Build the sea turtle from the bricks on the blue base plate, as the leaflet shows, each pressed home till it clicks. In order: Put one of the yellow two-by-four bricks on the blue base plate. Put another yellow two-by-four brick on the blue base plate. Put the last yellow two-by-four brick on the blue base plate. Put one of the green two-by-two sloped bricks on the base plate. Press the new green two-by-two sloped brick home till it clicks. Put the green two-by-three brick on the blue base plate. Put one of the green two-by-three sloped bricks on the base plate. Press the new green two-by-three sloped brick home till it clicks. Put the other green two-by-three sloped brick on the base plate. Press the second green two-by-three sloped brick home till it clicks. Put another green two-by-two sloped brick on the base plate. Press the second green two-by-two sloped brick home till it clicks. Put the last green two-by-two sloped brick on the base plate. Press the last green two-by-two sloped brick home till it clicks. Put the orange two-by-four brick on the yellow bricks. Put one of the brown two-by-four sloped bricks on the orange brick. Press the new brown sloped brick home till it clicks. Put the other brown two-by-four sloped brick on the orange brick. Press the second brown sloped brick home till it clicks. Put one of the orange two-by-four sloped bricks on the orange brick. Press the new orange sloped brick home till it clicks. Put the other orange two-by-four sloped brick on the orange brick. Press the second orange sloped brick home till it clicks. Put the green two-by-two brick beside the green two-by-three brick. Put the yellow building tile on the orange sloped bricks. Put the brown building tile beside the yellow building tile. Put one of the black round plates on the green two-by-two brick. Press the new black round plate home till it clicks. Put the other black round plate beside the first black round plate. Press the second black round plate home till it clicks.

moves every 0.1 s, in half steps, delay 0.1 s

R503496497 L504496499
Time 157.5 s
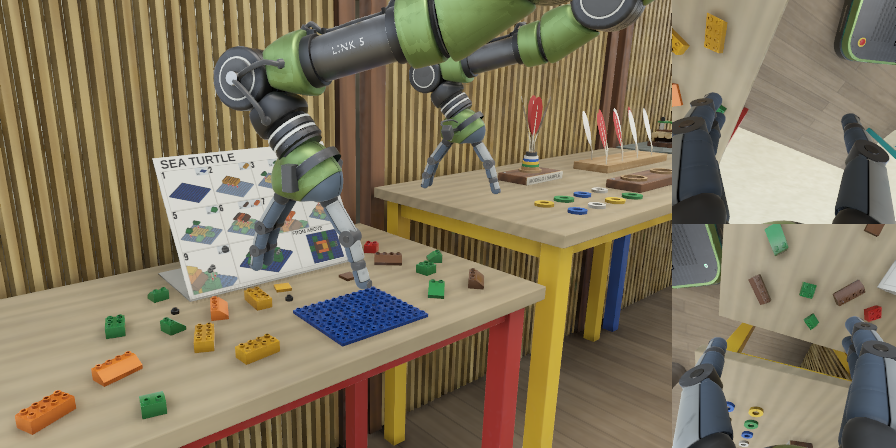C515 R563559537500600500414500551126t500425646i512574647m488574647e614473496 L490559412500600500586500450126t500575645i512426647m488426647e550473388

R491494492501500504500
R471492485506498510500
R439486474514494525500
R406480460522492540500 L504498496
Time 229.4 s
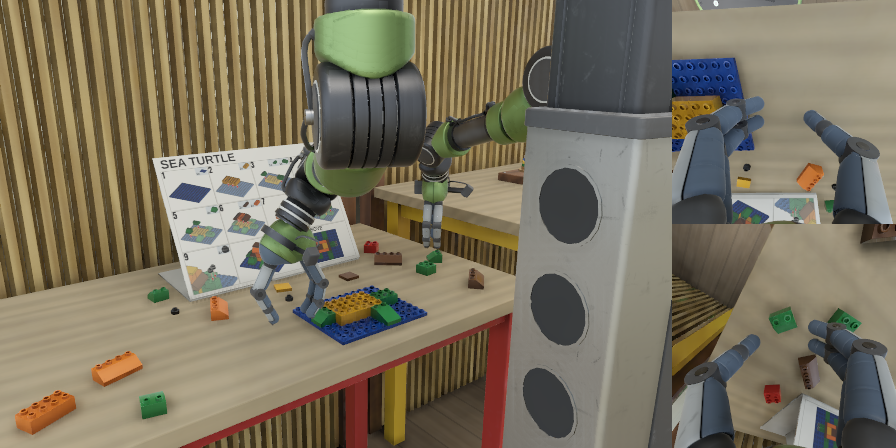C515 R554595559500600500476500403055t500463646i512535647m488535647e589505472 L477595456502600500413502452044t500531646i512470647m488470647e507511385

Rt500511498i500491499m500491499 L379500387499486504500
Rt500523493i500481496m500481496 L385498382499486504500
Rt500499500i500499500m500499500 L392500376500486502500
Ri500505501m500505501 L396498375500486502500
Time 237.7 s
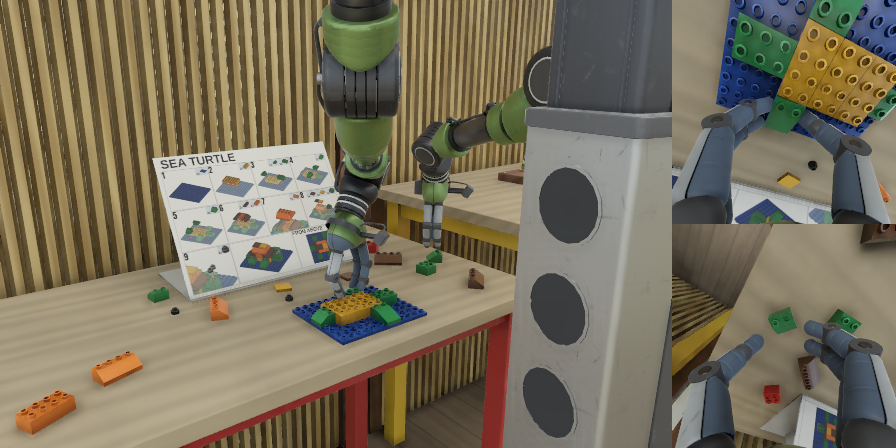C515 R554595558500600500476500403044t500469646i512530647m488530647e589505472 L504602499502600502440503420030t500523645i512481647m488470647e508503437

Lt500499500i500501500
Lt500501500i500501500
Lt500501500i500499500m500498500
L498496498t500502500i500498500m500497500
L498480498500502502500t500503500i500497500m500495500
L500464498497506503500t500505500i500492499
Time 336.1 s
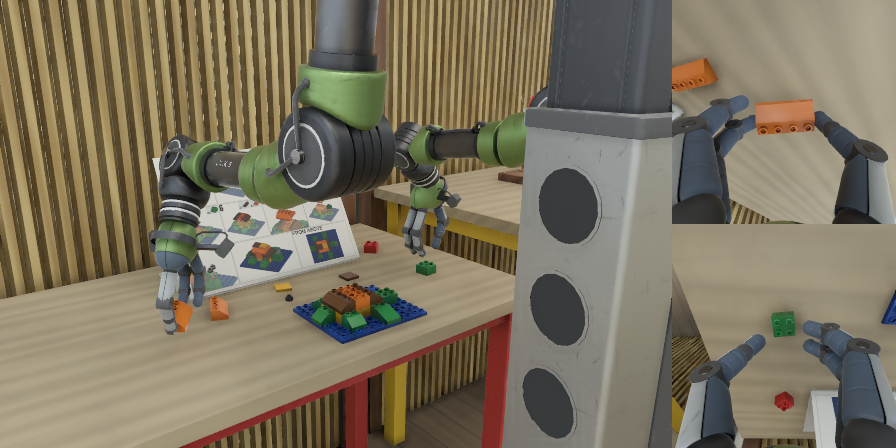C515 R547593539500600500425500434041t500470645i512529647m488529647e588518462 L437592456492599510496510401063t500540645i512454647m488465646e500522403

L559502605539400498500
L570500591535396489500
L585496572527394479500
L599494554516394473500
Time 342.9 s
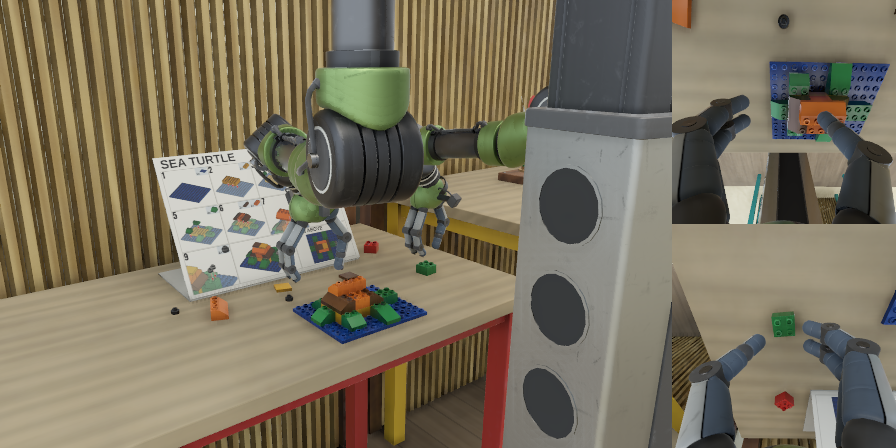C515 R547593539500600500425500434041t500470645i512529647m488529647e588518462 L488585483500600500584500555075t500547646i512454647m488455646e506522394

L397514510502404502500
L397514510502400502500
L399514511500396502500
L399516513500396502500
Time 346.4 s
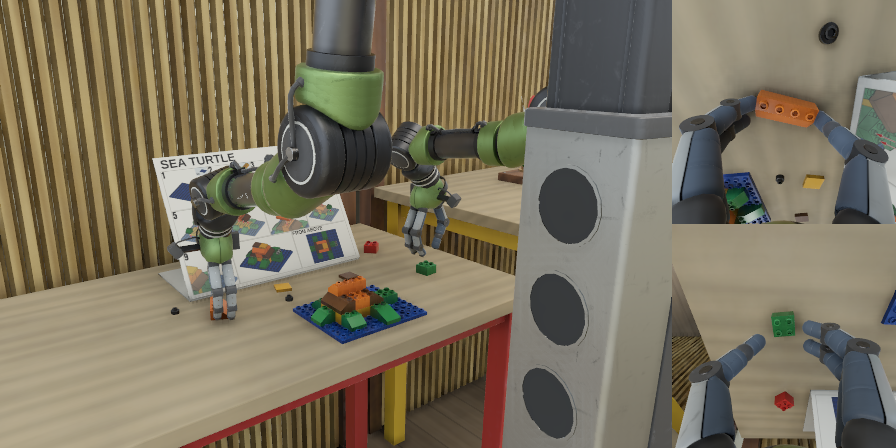C515 R547593539500600500425500434041t500470645i512529647m488529647e588518462 L444604489500600500463500593063t500540646i512464647m488455646e499522406

Lt500490499i500517497
Lt500490499i500519496
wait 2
L500496498
L504490499
L517476498500506500500
L538460494500516500500
L576446488500534500500
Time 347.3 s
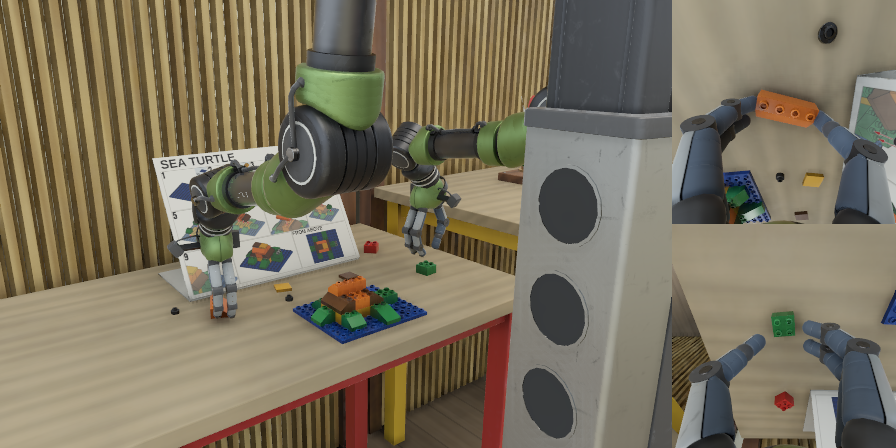C515 R547593539500600500425500434041t500470645i512529647m488529647e588518462 L444603489500600500463500593063t500540645i512465647m488455646e499522405

L612438484500554500500
L637440481500570498500
L646442479500580498500
L648446479500584498500
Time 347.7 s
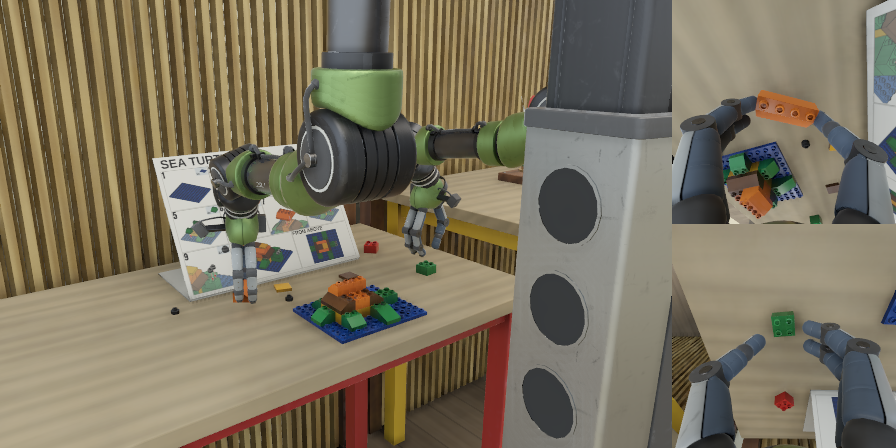C515 R547593539500600500425500434041t500470645i512529647m488529647e588518462 L459594487499600500487500599063t500540645i512465647m488455646e505522396

L646446479500586498500
L648448479500586498500
L648450479500584498500
L648466479500576498500
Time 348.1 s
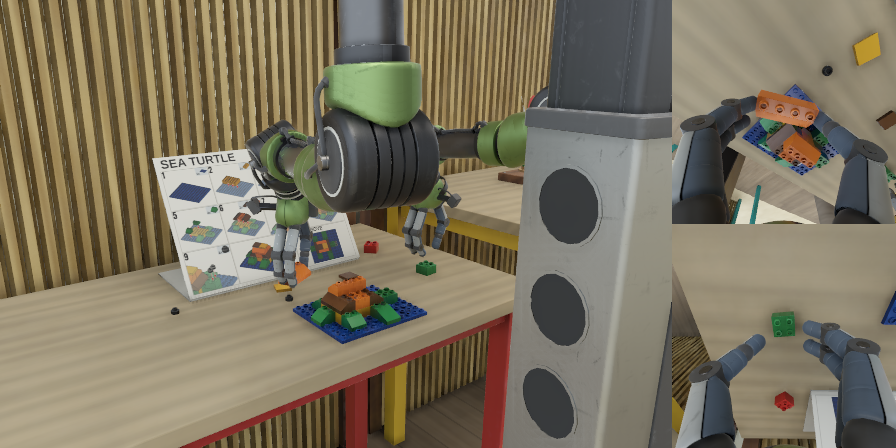C515 R547593539500600500425500434041t500470645i512529647m488529647e588518462 L483585484499600500534500594063t500540645i512465647m488455646e509521387

L637488481498566498500
L604516484498548498500
L563534491498530498500
L529532496500514498500
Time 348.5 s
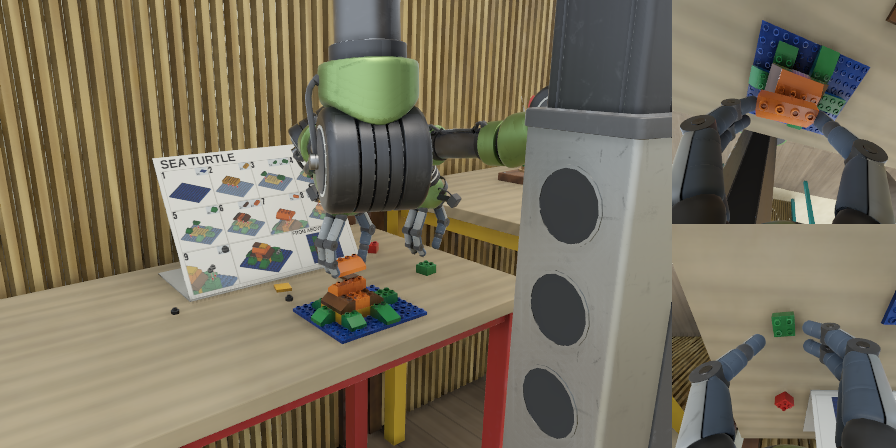C515 R547593539500600500425500434041t500470645i512529647m488529647e588518462 L505582481499600500567501574063t500540645i512465647m488455646e507521382

hold
hold
hold
hold
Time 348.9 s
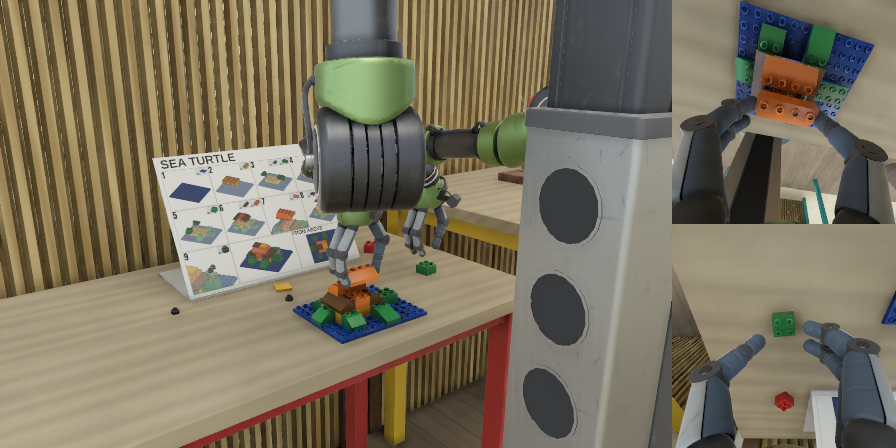C515 R547593539500600500425500434041t500470645i512529647m488529647e588518462 L509586480500600500572500569063t500540645i512465647m488455646e507521383

L499506496498498500500
L497514495
L497522497
L496526501500498500500
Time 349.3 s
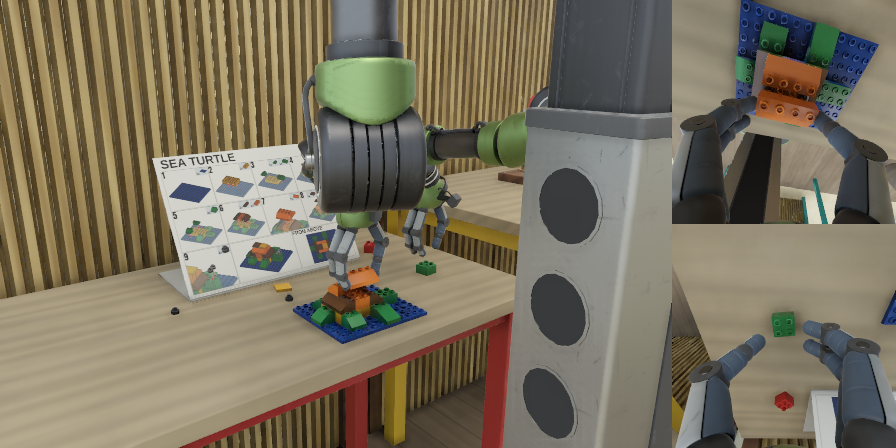C515 R547593539500600500425500434041t500470645i512529647m488529647e588518462 L508587480500600499571500570063t500540645i512465647m488455646e507521383

L498524502
L498520502
L500514500
L500510500
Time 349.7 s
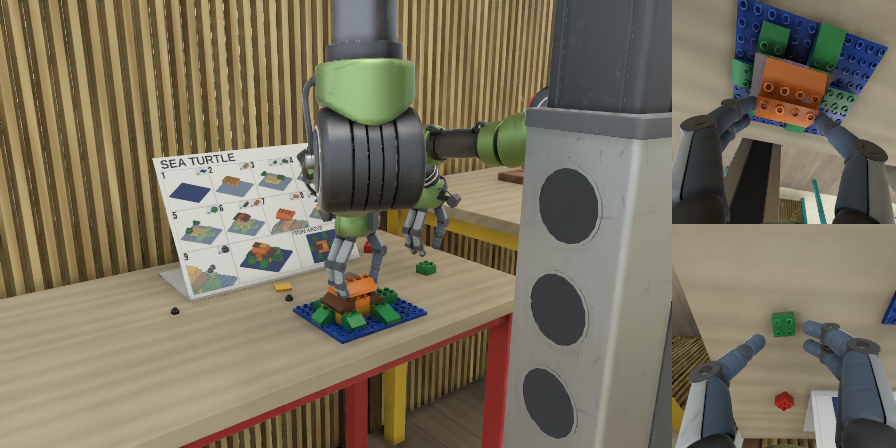C515 R547593539500600500425500434041t500470645i512529647m488529647e588518462 L508591480500600499571500571063t500540645i512465647m488455646e507521384

hold
hold
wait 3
L501502496
hold
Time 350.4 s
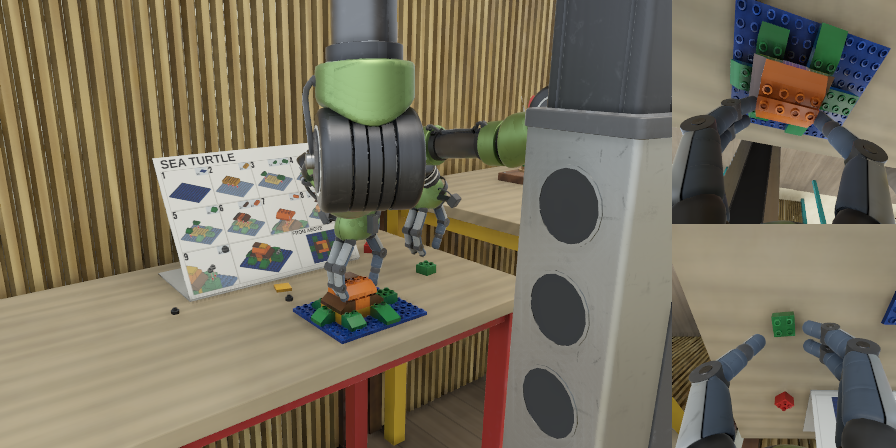C515 R547593539500600500425500434041t500470645i512529647m488529647e588518462 L508592480500600499571500571063t500540645i512465647m488455646e507521384

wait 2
Lt500499500i500501500
Lt500499500i500500501
Lt500501500i500499500m500498500
L501498496t500502500i500498500m500497500
L500482498500502500500t500504500i500497500m500495500
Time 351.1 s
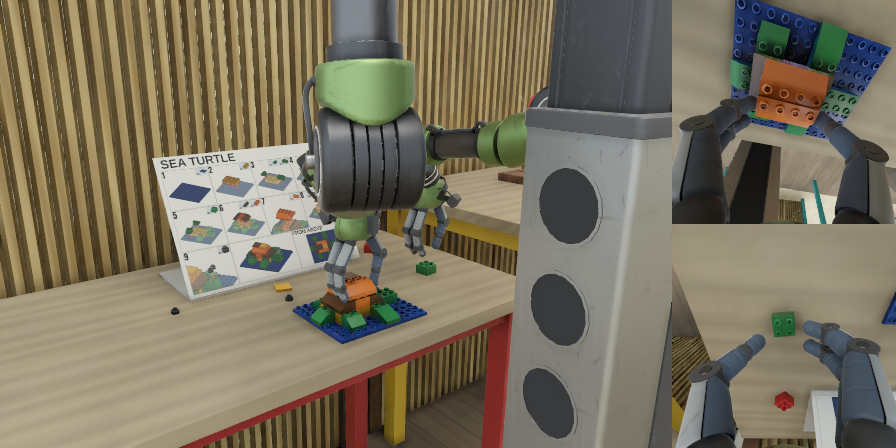C515 R547593539500600500425500434041t500470645i512529647m488529647e588518462 L508592480500600499571500571066t500541645i512463647m488454646e507521384

L502466498i500497500m500498500
L505460503502502500500t500503500i500497500m500501500
L515466507i500494500m500504500
L533478519
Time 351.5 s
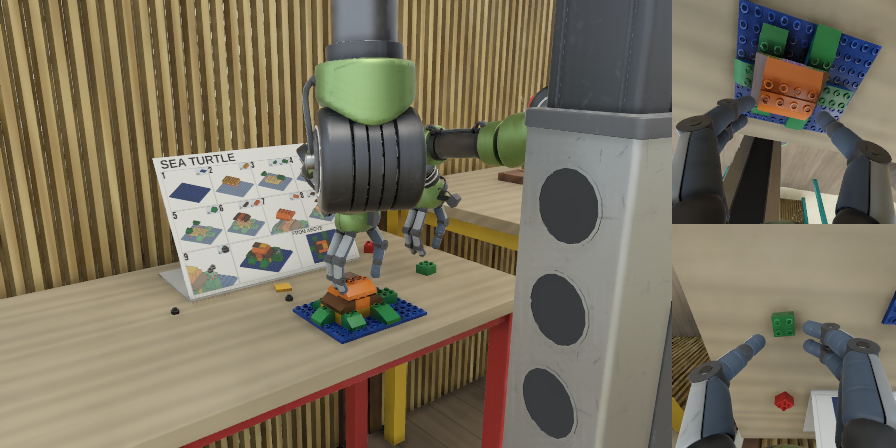C515 R547593539500600500425500434041t500470645i512529647m488529647e588518462 L508588480500600500572500570072t500545645i512460647m488452646e507521383

L546490531
L550498535
L545506530
L529510519
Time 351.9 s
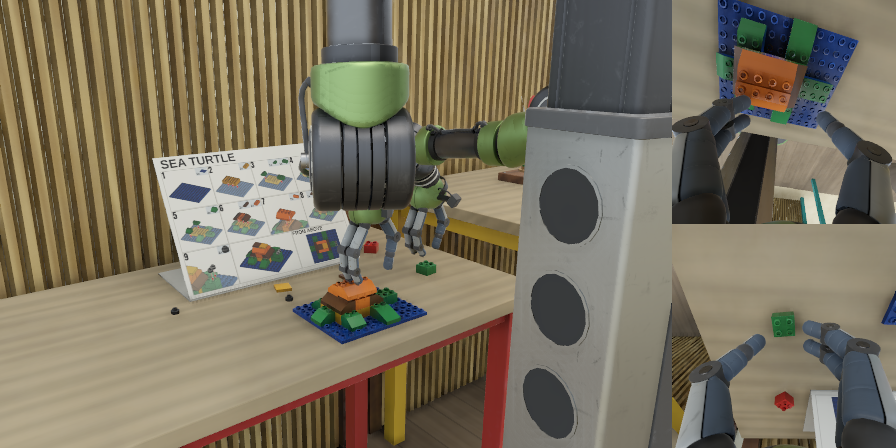C515 R547593539500600500425500434041t500470645i512529647m488529647e588518462 L515586485500600500572500570073t500546645i512456647m488455646e505521386

L515514507m500501500
L506516499500500498500
L501520494501500496500
L500526492501500494500
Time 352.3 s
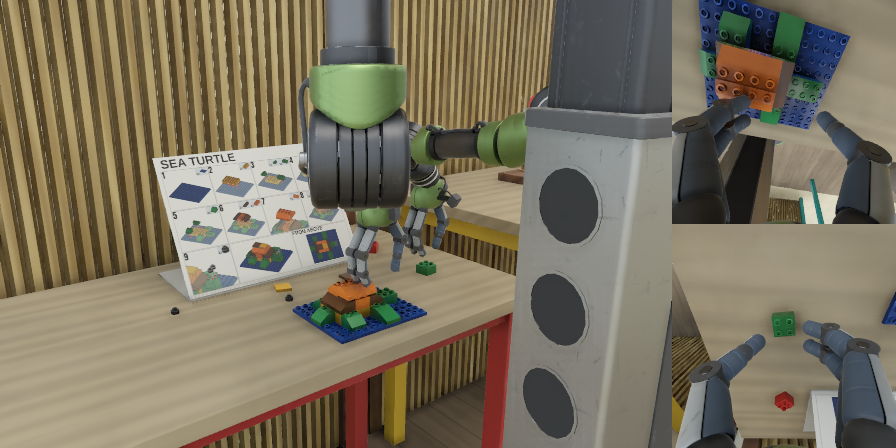C515 R547593539500600500425500434041t500470645i512529647m488529647e588518462 L518588487500600500572500570073t500546645i512455647m488455646e505522389

L499534487502500492500
L499538487500500490500
L501536486500500490500
L501536488
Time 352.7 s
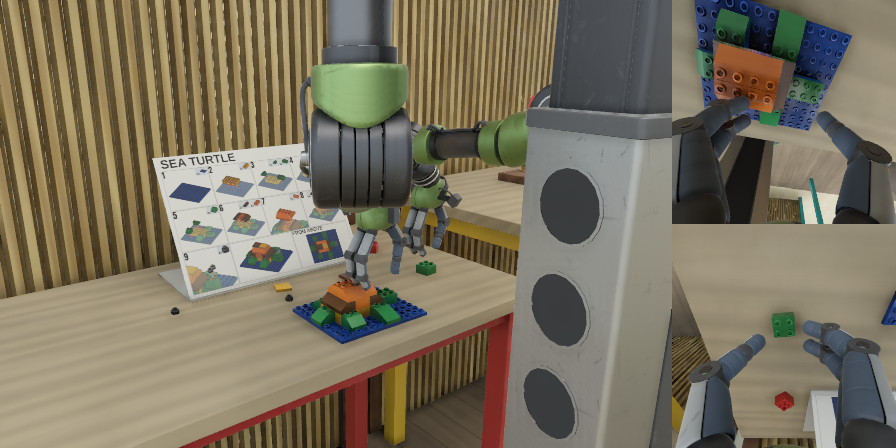C515 R548593538500600500425500434041t500470645i512529647m488529647e588518462 L517590487501600500571499570073t500546645i512456644m488455646e505522389

L501532488
L501516494501502496500i500499505
L502498498500502500500i500499506
L502484500500502500500
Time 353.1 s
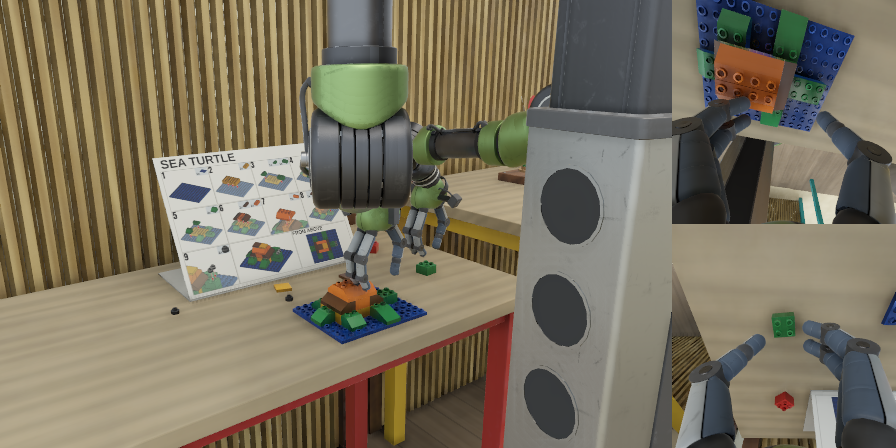C515 R548593538500600500425500434041t500470645i512529647m488529647e588518463 L517590487500600500572500570073t500546645i512456644m488455646e505522389

L502476500i500498504
L500478500i500498502
Li500499500
L501492496i500501498
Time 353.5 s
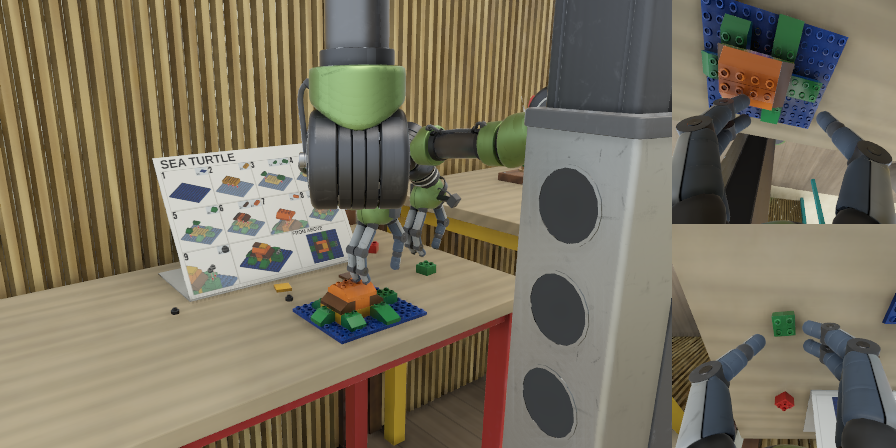C515 R547593539500600500425500434041t500470645i512529647m488529647e588518462 L517587487500600500572500569074t500546645i512454649m488455646e505522389

hold
hold
hold
L500492498
L501482496500502500500
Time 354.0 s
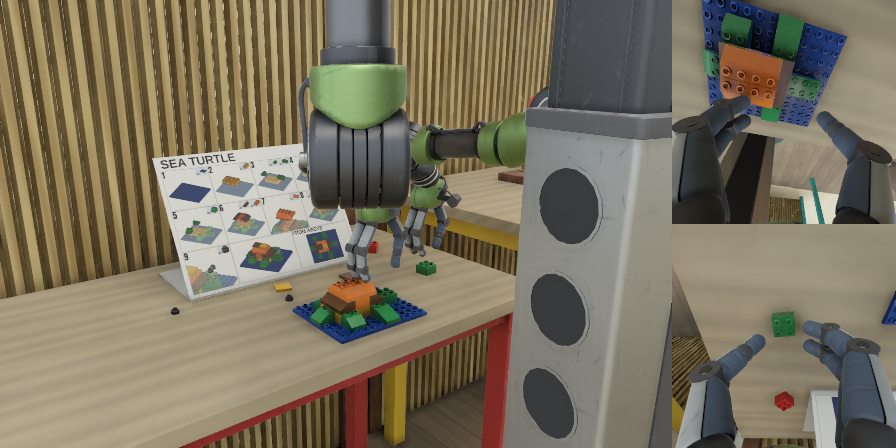C515 R547593539500600500425500434041t500470645i512529647m488529647e588518462 L517586487500600500572500569073t500546645i512456647m488455646e505522389

L494472501500512500500
L484468507500526500500
L467476519500554500500
L455486529500582502500
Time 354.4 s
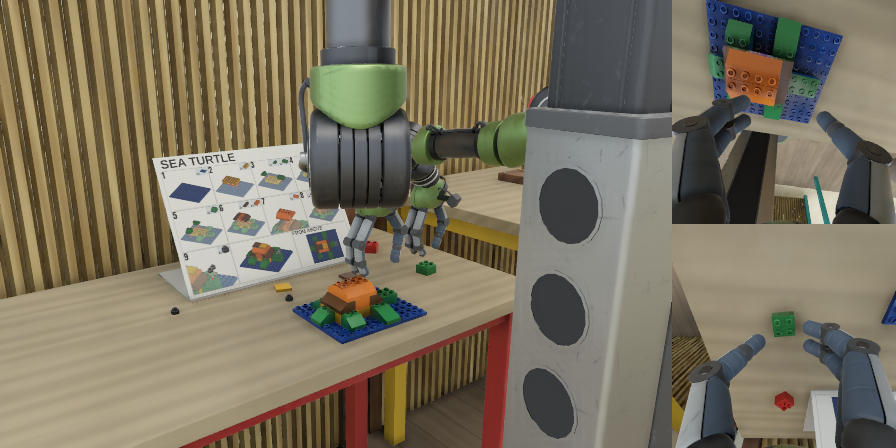C515 R547593539500600500425500434041t500470645i512529647m488529647e588518462 L516583487501600500576500565073t500546645i512456647m488455646e505522389

L445498535500600500500
L445506537500610500500
L446512539502612500500
L449514546505612503500
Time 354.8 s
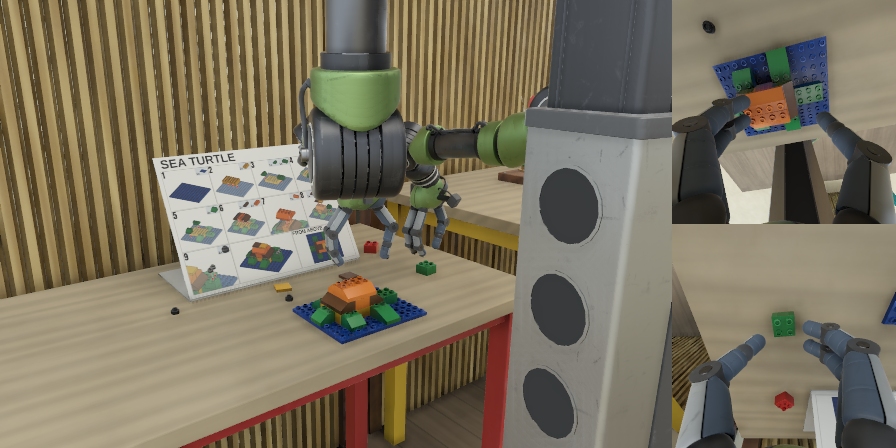C515 R547593539500600500425500434041t500470645i512529647m488529647e588518462 L508582492500600500598500521073t500546645i512456647m488455646e504522403

L450518559511610506500
L449522573518606510500
L449524581523604515500
L449524581525602518500
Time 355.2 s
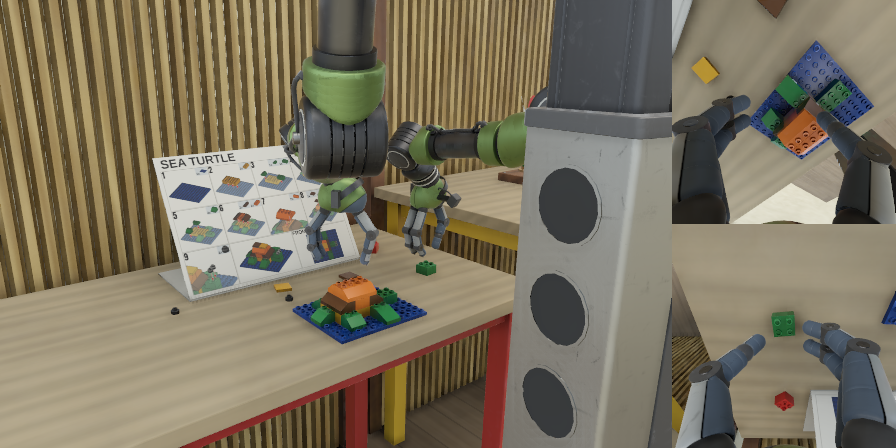C515 R547593539500600500425500434041t500470645i512529647m488529647e588518462 L500585502498600506592504460073t500546645i512456647m488455646e500519421

L454522570520606521500
L457520556514608521500
L461516537505610522500
L463512520498610520500
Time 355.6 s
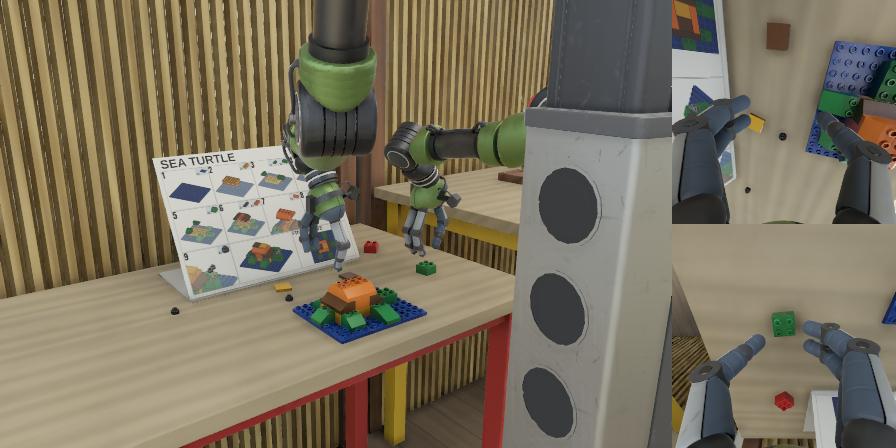C515 R547593539500600500425500434041t500470645i512529647m488529647e588518462 L491589514496598520553519417073t500546645i512456647m488455646e499514434

L465510502488610516500
L466506488481610514500
L466504476473610510500
L466502470469608510500
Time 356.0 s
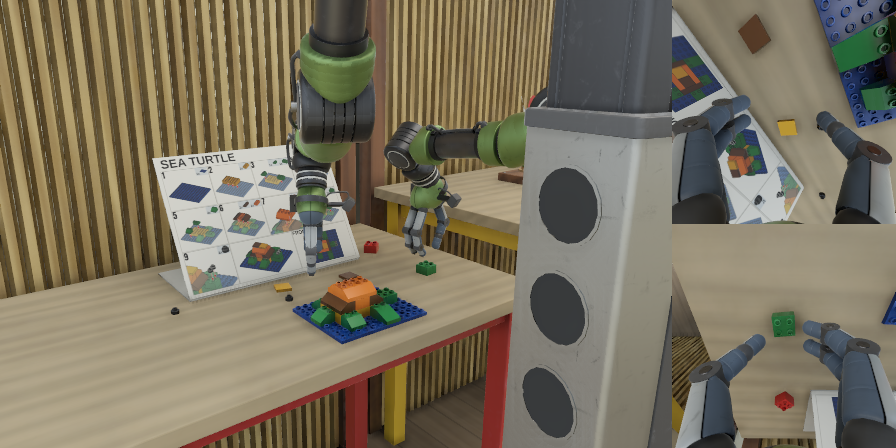C515 R547593539500600500425500434041t500470645i512529647m488529647e588518462 L485591517499598518493518402073t500546645i512456647m488455646e499511441

L460504477472608508500
L453506490478608507500
L450512505487606505500
L449514517493598503500
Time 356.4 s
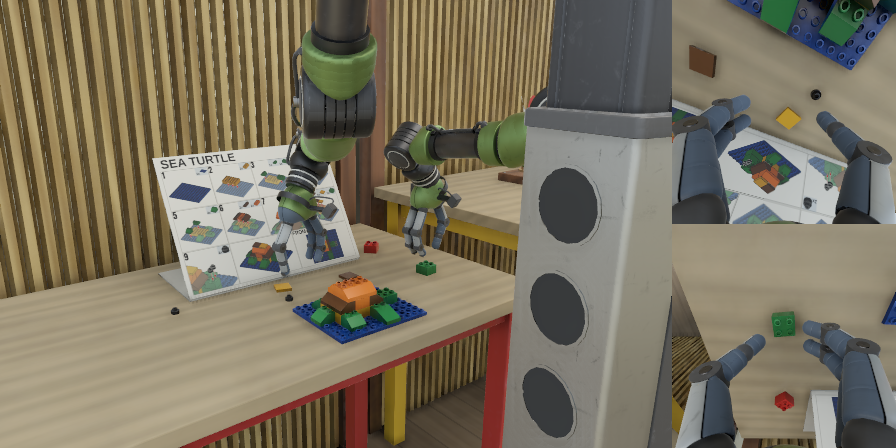C515 R547593539500600500425500434041t500470645i512529647m488529647e588518462 L479592513501600503436503423073t500546645i512456647m488455646e499510443

L456514521498580502500
L466510517500558502500
L479506510502534502500
L491502504
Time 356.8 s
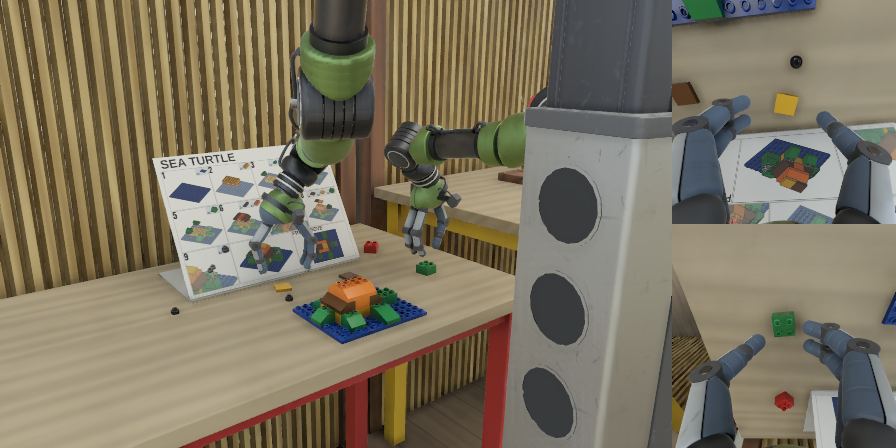C515 R547593539500600500425500434041t500470645i512529647m488529647e588518462 L471595516500600499408500462073t500546645i512456647m488455646e499511442

L500500502502506500500
hold
L502498498
hold
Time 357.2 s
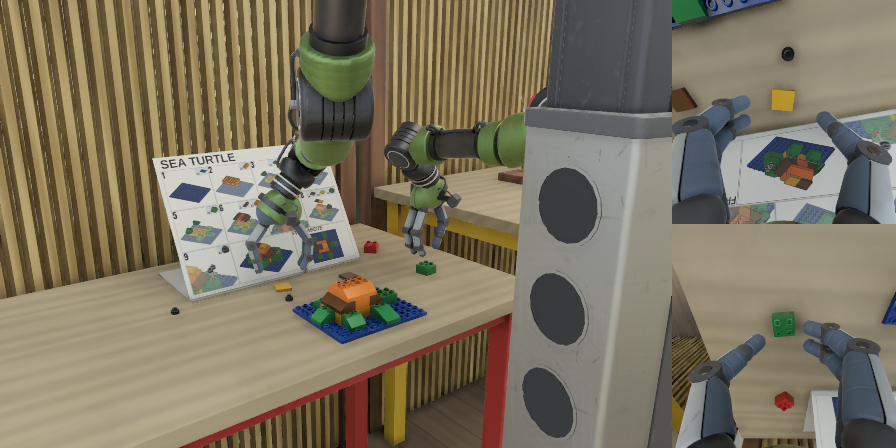C515 R547593539500600500425500434041t500470645i512529647m488529647e588518462 L470595517500600500405500469073t500546645i512456647m488455646e499511441

hold
R500514498t500499500i500501500
R502530500
R502544500
R502546500
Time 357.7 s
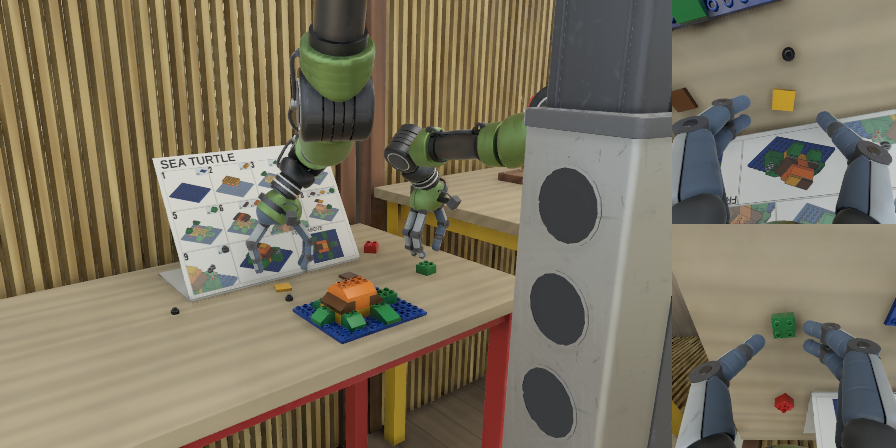C515 R547595539500600500425500434042t500470645i512529647m488529647e588518463 L470595517500600500405500469073t500546645i512456647m488455646e499511441

R500538498
R500528498
R500516498
hold
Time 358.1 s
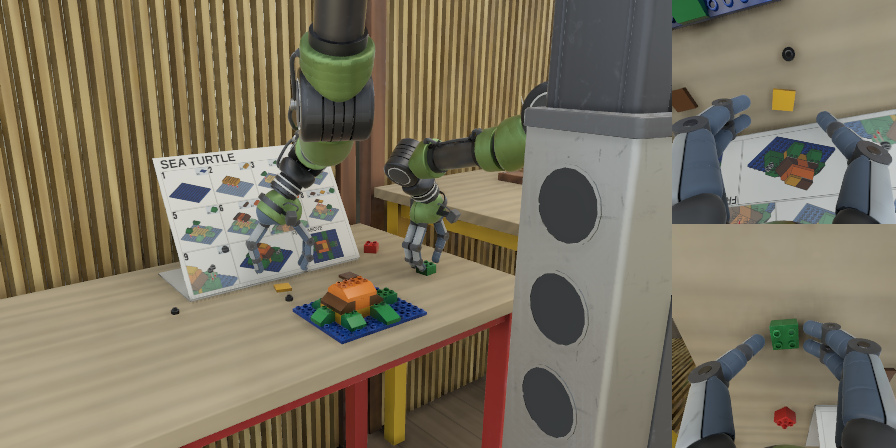C515 R547602539500600500425500434042t500470645i512529647m488529647e587517464 L470595517500600500405500469073t500546645i512456647m488455646e499511441

hold
hold
Rt500504500i500495500m500496500
Rm500495500
Rt500504500i500494500m500495500
